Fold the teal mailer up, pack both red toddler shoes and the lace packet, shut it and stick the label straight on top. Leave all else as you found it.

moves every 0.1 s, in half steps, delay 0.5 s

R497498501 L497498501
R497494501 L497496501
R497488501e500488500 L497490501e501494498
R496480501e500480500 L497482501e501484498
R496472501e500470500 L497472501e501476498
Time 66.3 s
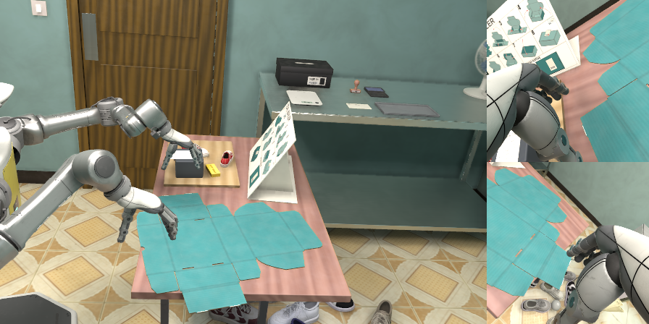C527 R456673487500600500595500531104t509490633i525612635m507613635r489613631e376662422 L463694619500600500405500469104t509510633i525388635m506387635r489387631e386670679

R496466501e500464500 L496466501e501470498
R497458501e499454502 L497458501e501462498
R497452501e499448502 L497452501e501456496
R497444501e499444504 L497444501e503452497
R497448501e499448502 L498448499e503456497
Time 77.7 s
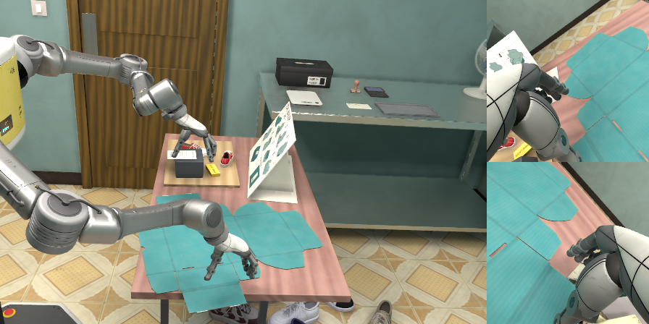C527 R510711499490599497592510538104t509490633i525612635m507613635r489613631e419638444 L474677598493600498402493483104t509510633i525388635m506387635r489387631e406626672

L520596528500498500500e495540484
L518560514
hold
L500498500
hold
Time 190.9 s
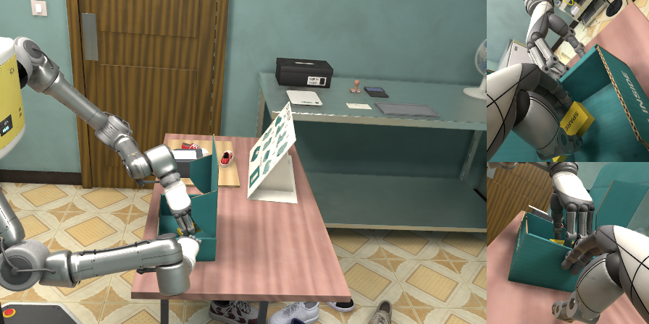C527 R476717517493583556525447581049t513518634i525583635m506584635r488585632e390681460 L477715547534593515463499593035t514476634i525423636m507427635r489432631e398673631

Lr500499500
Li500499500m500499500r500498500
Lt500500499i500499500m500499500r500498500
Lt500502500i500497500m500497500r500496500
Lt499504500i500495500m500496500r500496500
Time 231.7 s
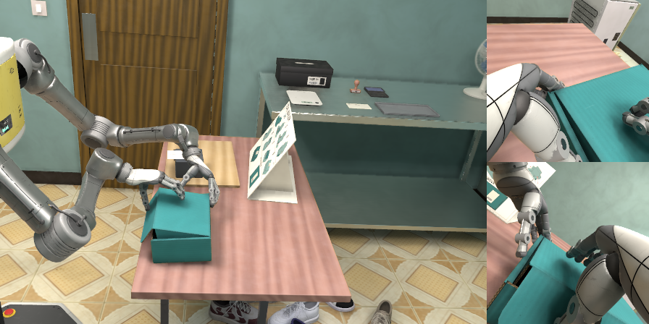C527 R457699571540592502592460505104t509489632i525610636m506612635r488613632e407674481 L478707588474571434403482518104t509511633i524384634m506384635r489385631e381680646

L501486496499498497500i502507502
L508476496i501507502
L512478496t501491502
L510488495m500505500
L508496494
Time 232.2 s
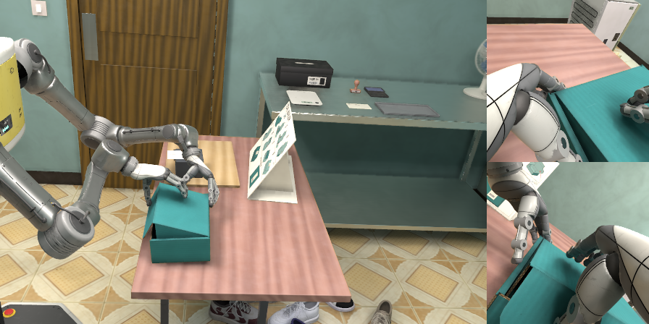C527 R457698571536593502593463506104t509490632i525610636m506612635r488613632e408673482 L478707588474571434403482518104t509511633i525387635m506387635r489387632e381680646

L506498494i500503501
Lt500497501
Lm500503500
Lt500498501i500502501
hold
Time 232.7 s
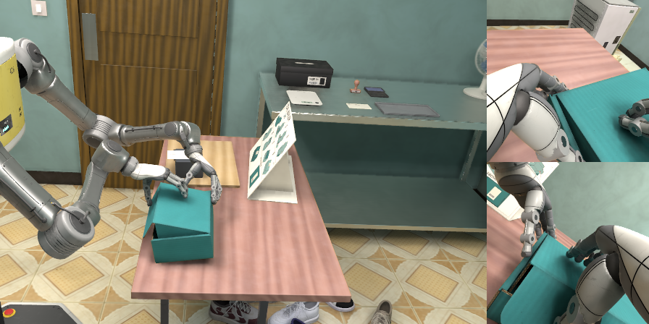C527 R457698572537593502593463505104t509491633i525610636m506612635r488613632e408673482 L481704588475571434403483517101t509506634i526390635m507388635r489387632e383678646

R501496498500502500500
R499486497499502510500 Lt500499500i500501500
R498472499499502521500 Lt500500499
R504456506499502529500e527478526 L503496497i500499500m500502501
R513444513498502533500e537468535 L508496496t500499500m500501501
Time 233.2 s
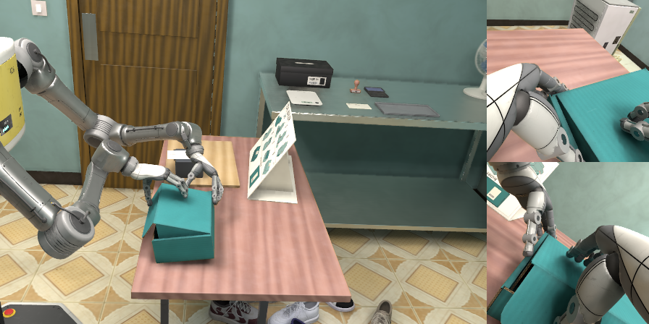C527 R457698572537593502593463505104t509491633i525610636m506612635r488613632e408673482 L482704587475571434403483518102t509506634i525390636m507388635r489387632e384678646

R524436516498500533500 L512496496500502500500t500500501i500497499m500500501
R530434516500500534500 L512494496
R537434516499500529500e546446540 L512494496501502498500t500501500m500500499
R537438514498500525500t500499500e555428526 L509496497501502498500m500499499
R524458510499500515500t499496500e540444513 L508496496t500501499m500498499
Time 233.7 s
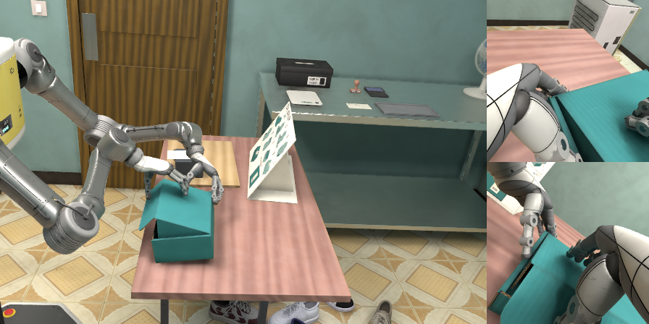C527 R458691572518598500598482504104t509492633i525610636m506612635r488613632e412670487 L483704587475571434403483517102t509507633i525390636m506389636r489387632e385678645

R510480501 Lt500502500
R499496497
hold
hold
hold
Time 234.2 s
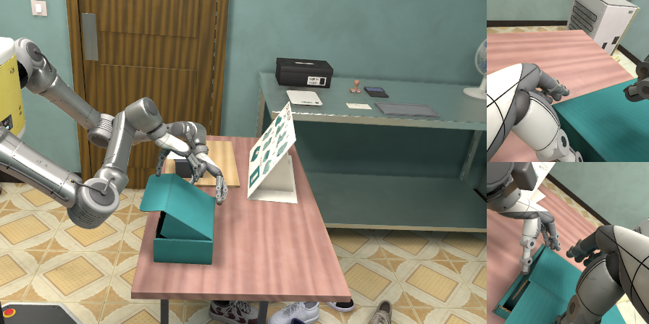C527 R465676577494600499600506505103t509492633i525610636m506612635r488613632e423656495 L486703587474571434403483519103t509508633i524390636m506388635r489387632e388676644

hold
R499500496 L497498497
hold
hold
L499498497
hold
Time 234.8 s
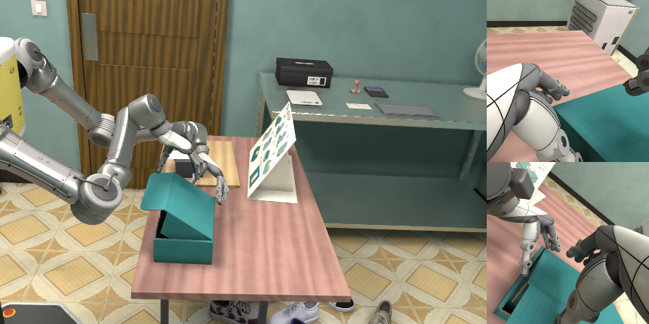C527 R466676577494600499600506504104t509490633i525610636m506612635r488613632e423656495 L486703587474571434403483519104t509510633i524390636m506388635r489387632e388676644

L495502496500502500500
L490508497500504500500
L488514498500504500500
L490514499
L494512498
L494510498i500497499
L494510498
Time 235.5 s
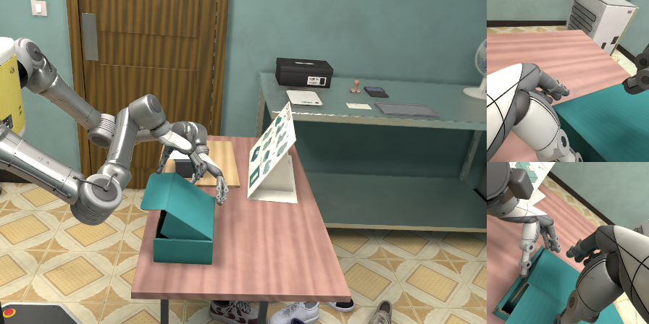C527 R466676576494600499600506504104t509490633i525610636m506612635r488613632e423656495 L485704586473571435404483521104t509510633i524390636m506388635r489387632e388676644

hold
hold
hold
R484524503500502500500 Lt500499500
R469550505501504498500 Lt500498501i500499500
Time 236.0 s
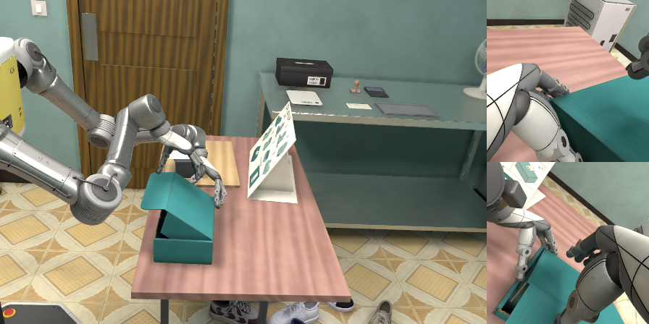C527 R465676576495600499600506504104t509490633i525610636m506612635r488613632e423656495 L484707587472571435404482521104t509511633i525388635m506388635r489387632e387677644

R463568505501504492500
R466570501501502484500
R471572499502500473500e468538475
R474572496501500465500e470536471
R478570497502500461500e470534477
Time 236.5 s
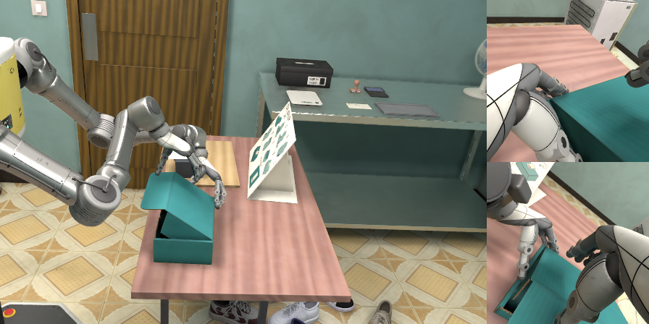C527 R463681577495600500600505503104t509490633i525610636m506612635r488613632e421659495 L484707587472571435404481521104t509511633i525388635m506388635r489387632e388676644

R482568498502500461500e468534483
R484556499502500461500e472528489 Lt500498500
R484542497502500463500
R484530497500500462500t500501500
R488524498500500460500 Lt500497501
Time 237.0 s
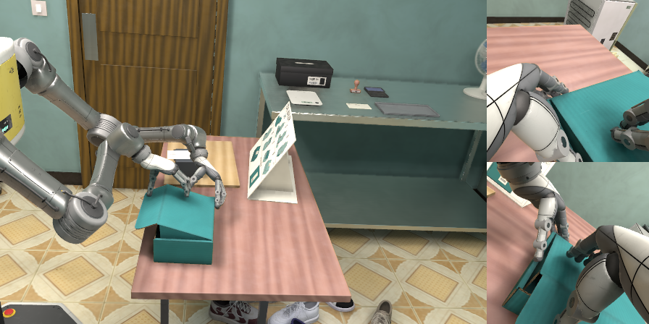C527 R457700577519598500598481502104t509489633i525610636m506612635r488613632e412669489 L484707587472571435404481521104t509511633i525387635m506388635r489387632e388677644

R490522499502500461500 Lt501496501
R494524498502500463500t500497499e489510509
R503518499502500475500t499495499 Lt501495501
R515516499501500485500t499492498
Rt499491498
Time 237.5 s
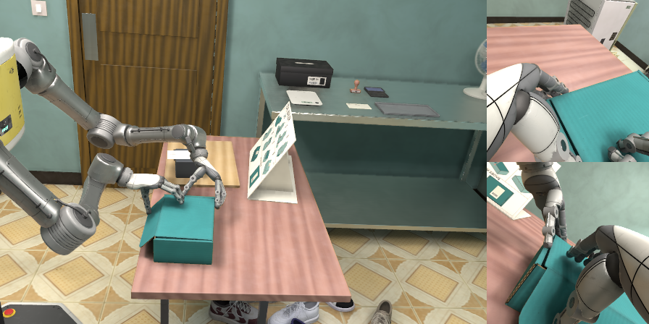C527 R454710577555584501584445502102t509493634i525610636m506612635r488613632e406675488 L484707587472571435404481521104t509511632i525387635m506388635r489387632e388677644

Rt499492497
Rt499492497
Rt499491497
Rt499491497
Rt499491496
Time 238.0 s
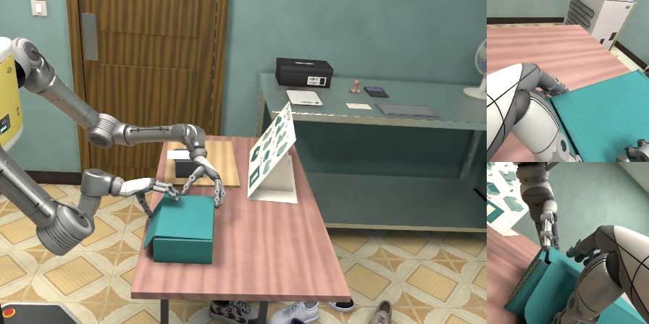C527 R453709577566575502575434503102t509493634i525610636m506612635r488613632e405676489 L483707587472571435404482522104t509510632i525387635m506387635r489387632e388676644

Rt499490496
hold
Rt499492498
Rt499493498
R509516497t499495499
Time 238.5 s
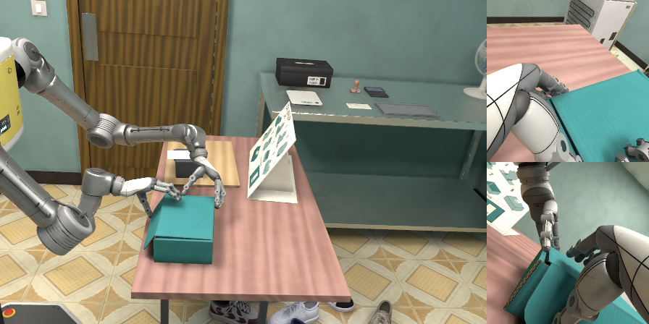C527 R454710577565576502576435503103t509492633i525610635m506612635r488613632e405676489 L484707587472571435404481522104t509510632i525387635m506387635r489387632e388676644

Rt499496499
Rt499497500
Rt500498500
Rt500498500
Rt500498500
Rt500498500
hold
Rt500498499
Rt500499499 Li501501500
Rt500501500
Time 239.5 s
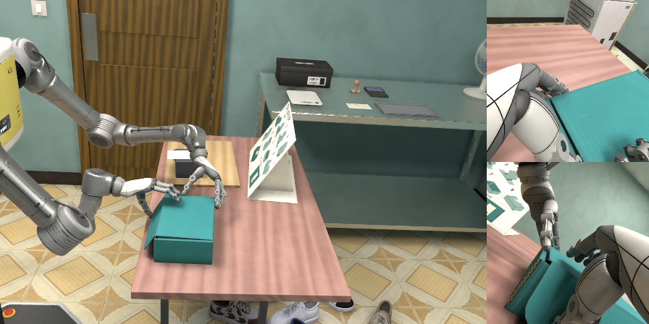C527 R454710577565576502576435503102t509493633i525611635m506612635r488613632e405676489 L484707587472571435404482522104t509510632i525387635m506387635r489387632e388676644

hold
hold
hold
hold
Rt500499500
R507510498 Li500502501
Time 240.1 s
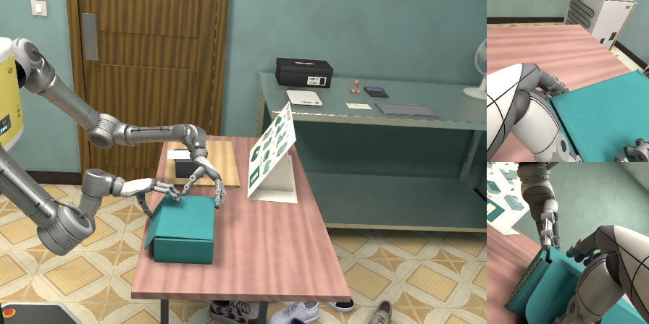C527 R454710577565576502576435503101t509494633i525611635m506612635r488613632e405676489 L484707587472571435404482522104t509509632i525387634m506387635r489387632e388676644

R499504497 Li500503501
R492504498t500499500 Li500504501
R494510498 Li500505501
R501516498 Li499505501
R509516499 Li499506501
R515514499 Li499507502
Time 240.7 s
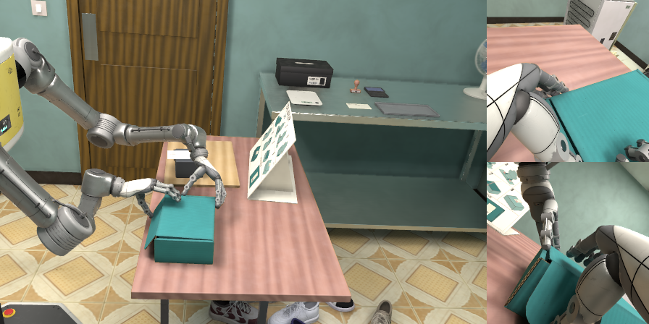C527 R453710577565576502576435503100t510496633i525611635m506612635r488613632e405677489 L484707587472571435404481522104t509509632i525388635m506387635r489387632e388676644

Li499508502
Li499510503
Li499511503
Li499512503
Li500512503
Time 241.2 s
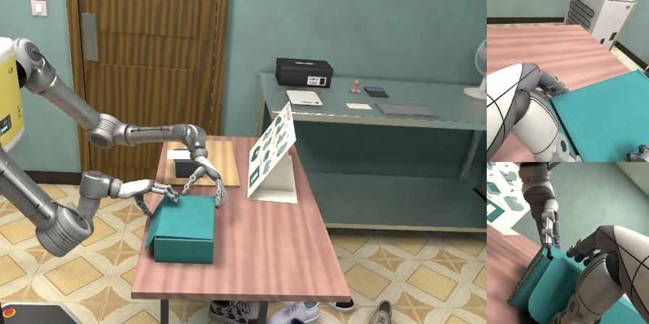C527 R453711577566575502575434503097t510498634i525611635m506612635r488613632e404677489 L484707587472571435404482522104t509510632i525389635m506387635r489387632e388676644

hold
hold
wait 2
Li499511502
hold
Lt501495501
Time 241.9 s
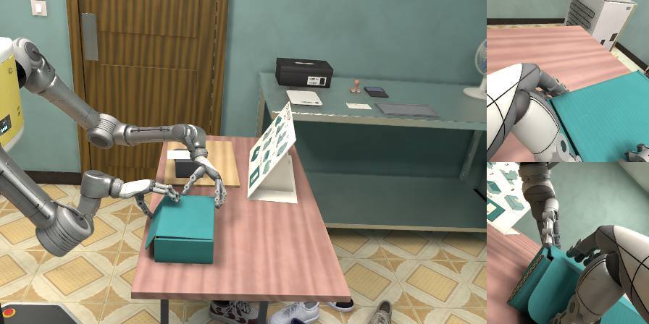C527 R453711577566575502575434503097t510498634i525611635m506612635r488613632e404677489 L484707587473571435404482521104t509511632i525390636m506387635r489387632e388676644

hold
hold
Li499512502
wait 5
Li499512503
hold
hold
hold
hold
R503502499501502503500
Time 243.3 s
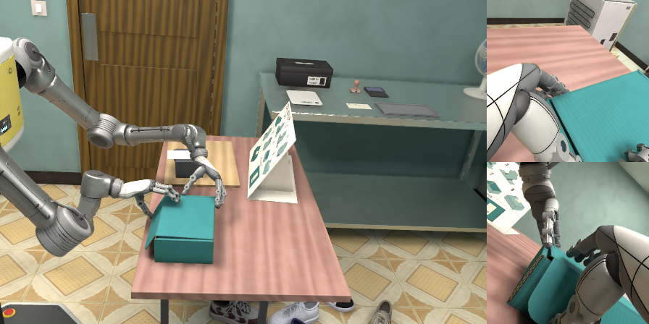C527 R453711577566575502575434503097t510498634i525611635m506612635r488613632e404677489 L484707587472571435404482521104t509510632i525390635m506387635r489387632e388676644

R496492499501502511500e507494498
R498496499501500509500
R501502498501500504500
R503508497 Li499511502
R505508497501502496500
R509508499500502494500
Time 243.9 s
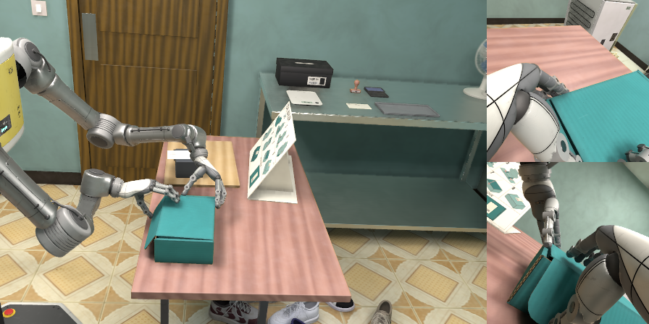C527 R452711577561579502579439502099t510496633i525611635m506612635r488613632e404677489 L484707587472571435404482521104t509510632i525391636m506387635r489387632e388676644

R511506499500500494500
hold
hold
hold
hold
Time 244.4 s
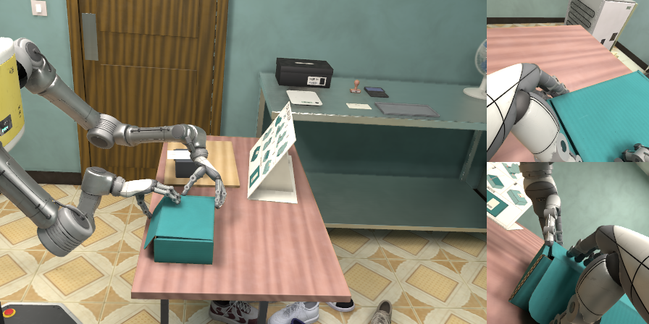C527 R453712577562579502579438502099t510496633i525611635m506612635r488613632e404677489 L484707587472571435404482521104t509510632i524391636m506387635r489387632e388677644

hold
R505506497
Li500511502
hold
hold
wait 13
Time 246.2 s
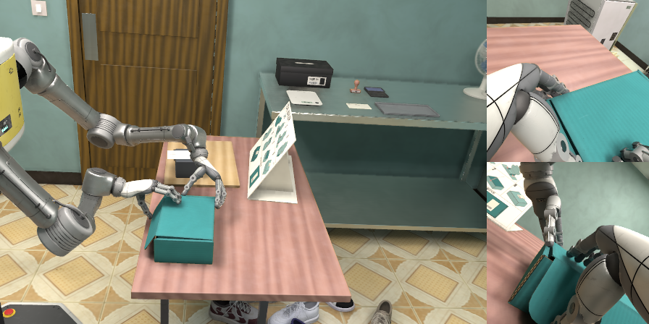C527 R453712577562579502579438503101t510495633i525611635m506612635r488613632e405677489 L484707587472571435404482521104t509510632i525391635m506387635r489387632e388676644

hold
R509492497
R516476497
R524466497501502504500
R526460498500500513500
R530458499499500521500e528472497
R532456498500500525500
R532456498499500529500
R528462499499500529500
R520474498500500519500
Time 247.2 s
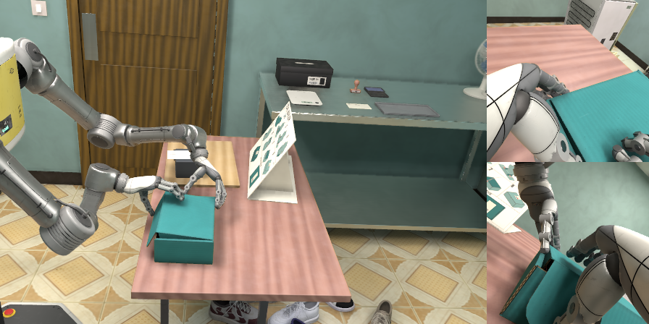C527 R457706577558581502581442502104t509492633i525611635m506612635r488613632e407675488 L484707587472571435404481521104t509510632i525391635m506387635r489387632e388677644

R509488499499500508500
hold
hold
hold
hold
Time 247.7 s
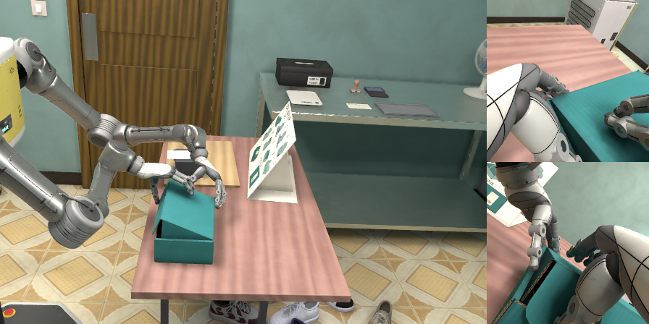C527 R463698578538592502592462503104t509491633i525611635m506612635r488613632e413669488 L484707587472571435404481521104t509510632i525391635m506387635r489387632e388676644

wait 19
R509490497500500513500
R518482497499500527500e521478507
R521480499499500535500
R521486499498500537500
R517494499499498535500
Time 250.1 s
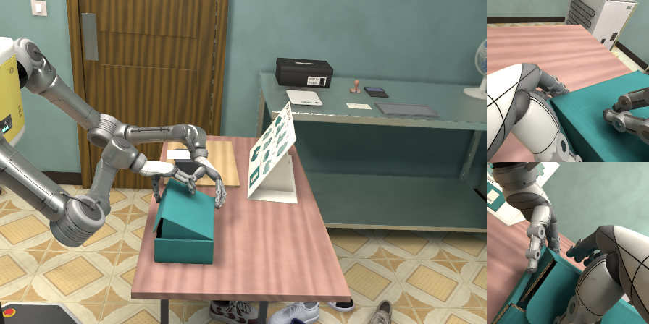C527 R463698578537593501593463503104t509492633i525611635m506612635r488613632e413669489 L484707587472571435404481521104t509510632i525391635m506387635r489387632e388676644

R513500500499498529500
R513498498500500513500
R516496497499500496500
R516494497501500484500i500502499
R511492497501500477500e503498490
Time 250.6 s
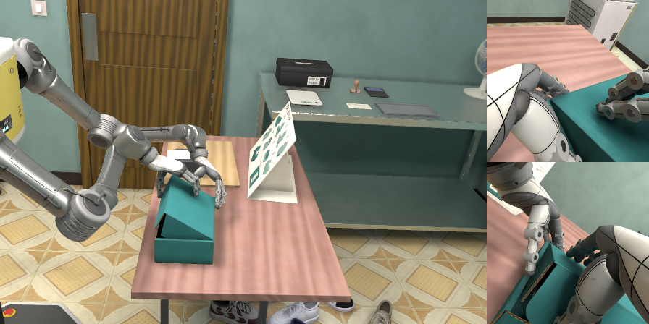C527 R467696578510600500599490503104t509492633i525611635m506612635r488613632e417664491 L484707587472571435404481521104t509510632i525391635m506387635r489387632e388677644

R503502499501500484500e499500491
R497516497
R494528498499500502500
R496532499500500506500
R497526497500498513500
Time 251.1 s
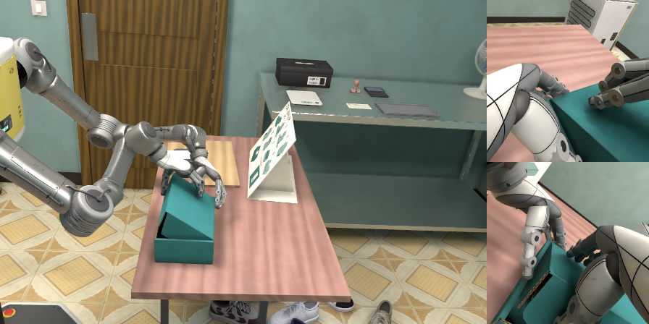C527 R469695578512599501599488503104t509491633i525610636m506612635r488613632e418663491 L484707587472571435404481521104t509510632i525391635m506387635r489387632e388677644

R497520497501498517500
R495520496499500521500i501503499
R490520497498500520500
hold
Rm500495502 Li501512503
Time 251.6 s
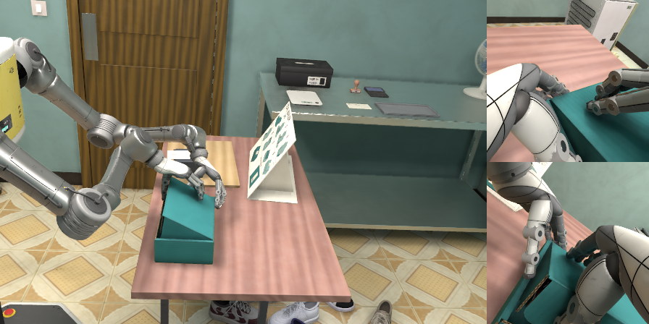C527 R469700578514599501599486503103t509492633i524609636m506612635r488613632e416665491 L484707587472571435404481521104t509510632i525391635m506387635r489387632e388676644

R499510497i501500500m500494502
Rm500493502
Rm500492502
Rm500491502
Ri501499500m500490502
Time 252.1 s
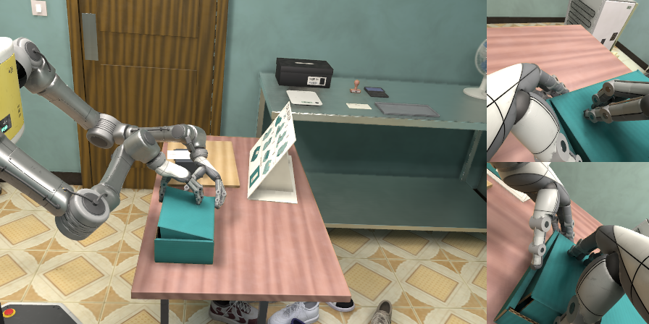C527 R467702578506600500600494503104t509492633i524613634m506617634r488613632e416666491 L484707587472571435404481521104t509510632i524390635m506387635r489387632e388676644

R499510497501500511500m500489503
Ri502499500m500488503
hold
R499510497m500487503
Rm500486503
Li500511502
Rm500485503
hold
Rm500484502
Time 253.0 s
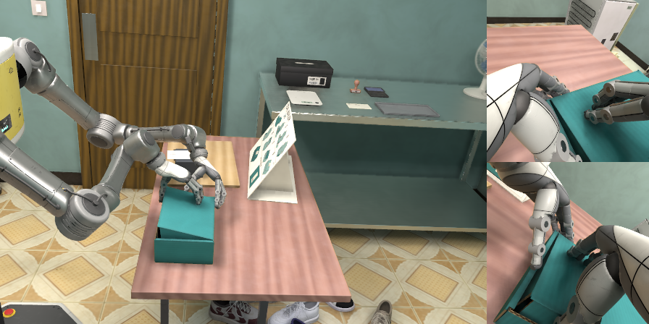C527 R467702578507600501600493503104t509492633i525612635m507616635r488613632e415666491 L484707587472571435404481521104t509510632i525391636m506387635r489387632e388676644

Ri501501499m500483502
hold
Ri501502499m500482503
Ri501503498m500482502 Li499511503
Rm500481502
Ri501504498
Rm499480502 Li500511502
R489506488500496513500i501505498m499479502
R472494470500492513500e503498465 Li500510502
R457484452498488512500i500505498m499479502
R450474446499484510500t500499500i499501499m500492500
R444474452499482508500t499497500i499500500m500509499 L498488508
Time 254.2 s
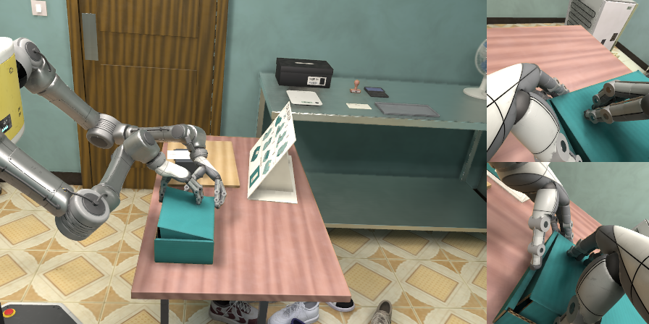C527 R467702578507600500600493503104t509491633i525612635m507616635r488613632e415666491 L484707587473571435404482521104t509510632i524391636m506387635r489387632e388676644

R435482466500480506500t499497500m501516499 L498450531502500494500i499509502
R432496478499478504500i500502500m500515499e485502455 L493422554506496489500
R439516482499476502500t500499500m500508499e483502455 L470426572513490481500t500502500i500495499
R454532485499478502500 L450448576519486475500t501494501i501495498m500504500r500503500
R475538492 L439466577522484471500t501491501i501498498m500507500r500506500e414524545
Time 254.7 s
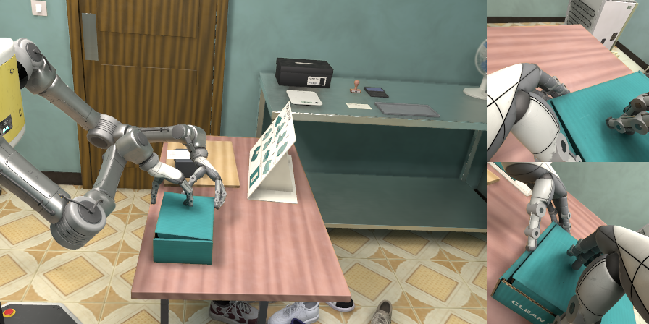C527 R458699569502600500599498512095t509493633i525612635m506595637r488613632e414666478 L484707587472571435404481521104t509511632i525392636m506387635r489387632e388677644

R492530498 L438474572522484471500t502488500i500504498m500510500r500509500e410524536
R501518498500500500500 L438478572522484471500t502489500i500507499m500510500r500510500e408522531
R501492498500494500500 L440478573522484471500t502490500i500509500m500511500r500511500
R501462496499480502500 L438480572522484471500t502490500i500510500m500511500r500511500
R509442492499468502500 L439482570522484471500t502489500i500511500m500511500r500510500
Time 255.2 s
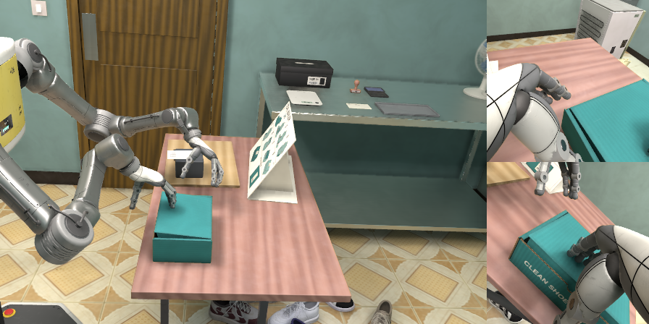C527 R445702564500600500595500530104t509490633i525612635m506613635r488613632e409668469 L478692603488580442401494512095t510504634i525396637m506390635r489389632e374677657

R521448482502462501500 L439486570522484471500t502489500i500511500m500511500r500510500
R532466475501462503500t501505501i500494501m500497500r500497500 L439496570522484471500t501491500i500511500m500511500r500510500
R542478468501462503500t501509501i500490501m500493500r500494500 L437506570524482472500t501492500i500511500m500511500r500511500
R547488465501464503500t502511500i500489500m500490500r500491499e518438445 L438516572524482472500t501494500i500505500m500510500r500511500
R550492462502464501500t502510500i500490500m500489500r500490500 L439524570524482472500t500499500i500505500m500505500r500506499
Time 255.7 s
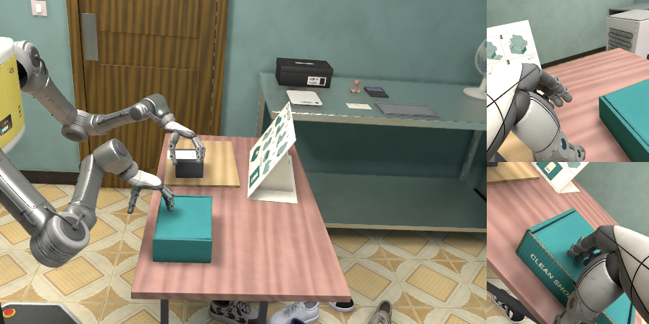C527 R445700563500600500592500539104t509490633i525613635m506613635r488613632e412664465 L464687623518589459402519498063t513487634i525409635m506407635r489406632e349682664

R552494462502464501500t502510500i500490500m500490500r500490500 L439528570523482470500t500498500m500504500r500505499
R552494462502462501500t502510500i500490500m500490500r500490500 L438528572523482470500t500493499i500506499
R553494461501462503500t502511500i500489500m500489500r500489500 L438530572525482470500t500501500i500501500m500501500r499500500
R550494462501464503500t502511500i500489500m500489500r500489500 L440530573525482470500t500501500r499500500
R552494462501464503500t502510500i500489500m500489500r500489500 L451528560520486477500
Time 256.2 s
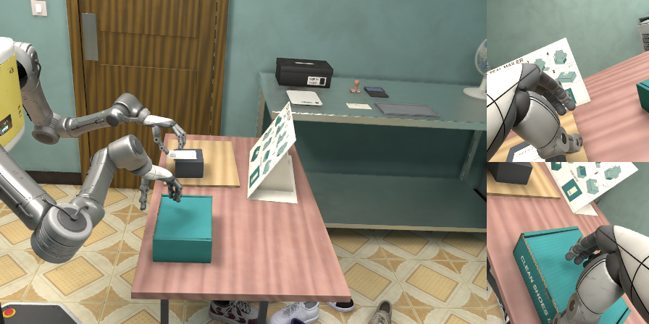C527 R455694557499600500574501568086t510500634i525601635m506604635r488604631e417649452 L450687643545587482411544491034t515474634i525424635m506424635r489423632e321687659

R552496464502464501500t501508500i500495500m500494500r500494500 L472516533511492487500i500499500r500501500
R552496462502464501500t500502500i500497500m500495500r500495500 L490506511
R552494464501464503500t500502500m500496500r500496500 L497502501
R552492462501464503500t500507499i500494499m500497499
R550494464501462503500t500499500i500499500m500499500r500499500
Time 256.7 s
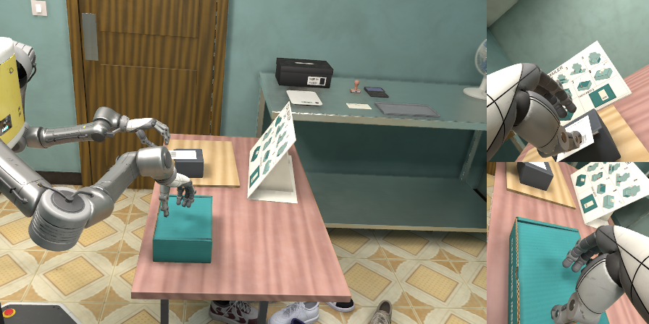C527 R468693547497600500547501588052t513517634i525584636m506587635r488587632e422633445 L436693662568573506427568490030t515473634i525427635m506426635r488425631e298689642

R537496472500468500500t500502500i500499500m500499500r500499500
R517494487500482500500t500498501i500502501m500500501
hold
R498498499t500499500i500501500
hold
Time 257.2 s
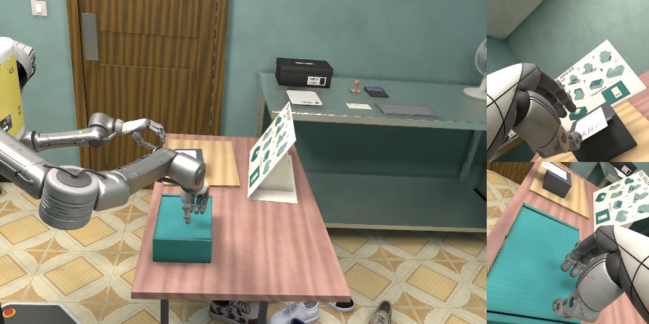C527 R483692537495600500513500599037t514525634i525576635m506579635r489580632e427624449 L435695665570571510430571490031t515473634i525426635m506426635r488426631e297689640

hold
L508520501
L518540502
L527550502
L530544504
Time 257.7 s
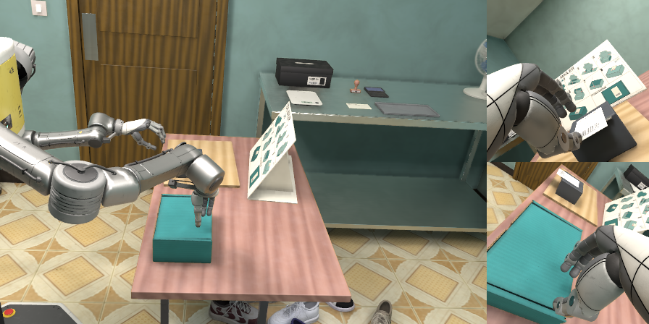C527 R486691535495600500505500600040t514523634i525578636m506579636r489579631e428624451 L434695665570571510430571490031t515473634i525426635m506426635r488426631e297689640

L538530506
L544512506i500502500m500501500r500501500
L534500505t501496500i500505500m500505500r500504500
L518494502
R496498499 Li500505500m500505500r500504500
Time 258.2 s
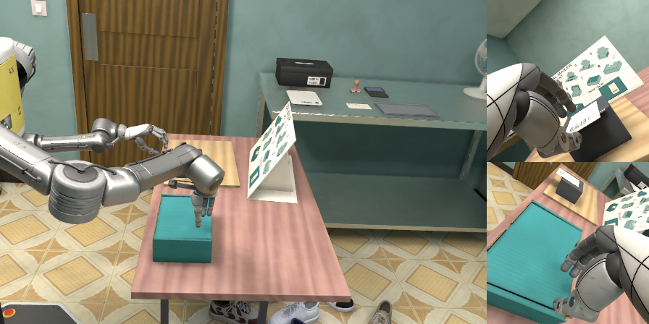C527 R486691535495600500505500600040t514523634i525578636m506579636r489579631e428624451 L439703665570571509430571490031t515473634i525426635m506426635r488426631e303692638

Lt500497500i500505500m500505500r500504500
Li500505500m500505500r500504500
Lt500497501i500505500m500505500r500504500
Lt500497501i500505500m500505500r500504500
Lt501496500i500505500m500505500r500504500
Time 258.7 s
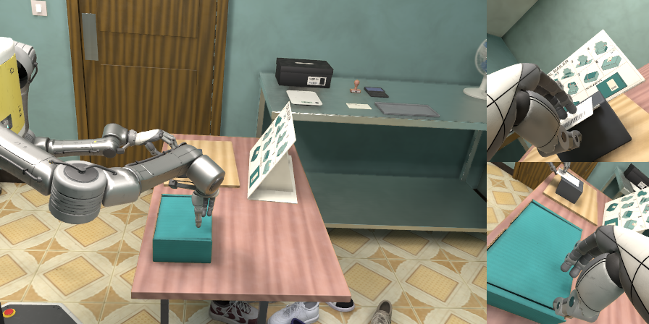C527 R486691535495600500505500600040t514523634i525578636m506579636r489579631e428624451 L447705666570571509430571490023t515469634i525431635m506430635r488429631e310693639

Lt501494500i500506500m500505500r500504500
Lt501494500i500506500m500505500r500504500
Lt500498499i500502499m500501499r500505500
L500496500t500494498i499504498m500502498r500507500
L502480501t501490496i498506497m500503498
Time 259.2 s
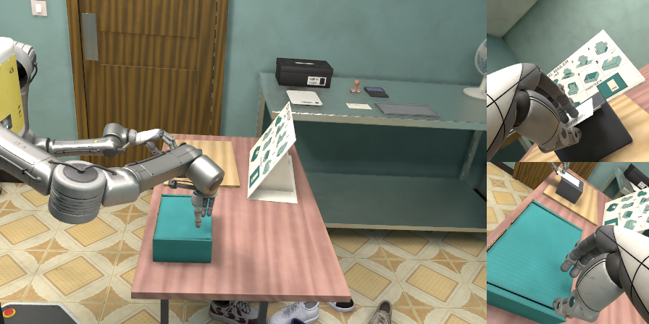C527 R486691535495600500505500600040t514523634i525578636m506579636r489579631e428624451 L447705666570571510430571490010t516465635i525440636m506439635r488436631e310694639

L504458501t501489496i498507497m500504498
L508446501t500492497i499507497m500503499r500502499
L513444500t499494498i499507497
L516444501t499495499i499506498m500503499
L518444502t499495499
